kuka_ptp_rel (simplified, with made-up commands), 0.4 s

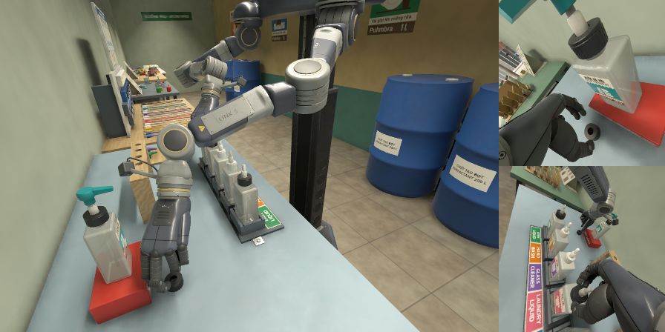R joints 30 64 -94 110 37 -69 47, 423 17 948, 0 0 -100, 80 60 0, 32, tips 15 24 124, 24 71 125, 7 70 125, -10 40 66, -22 39 60. L joints 20 68 -84 29 37 -58 72, 708 319 851, 0 0 -100, -70 -72 0, 48, tips 15 -16 124, 24 -78 126, 6 -79 125, -10 -40 66, -21 -39 60. Torso joints 630. Base. Camera 759 663 1222, -53 -71 -46, -79 62 -5

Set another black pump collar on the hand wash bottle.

R: PTP_REL {A1 -4.33, A2 -2.82, A3 1.47, A4 0.51, A5 -7.76, A6 -10.08, A7 13.38}
R: GRIP(29.9)
R: SET_thumb({thumb_x 0.0, thumb_y -3.6, thumb_z 0.1})
R: SET_index({index_x 0.1, index_y -5.7, index_z -0.2})
R: SET_middle({middle_x 0.0, middle_y -0.2, middle_z 0.3})
L: PTP_REL {A1 -0.04, A2 -0.04, A3 0.00, A4 -0.10, A5 0.00, A6 0.08, A7 -0.01}
L: GRIP(47.6)
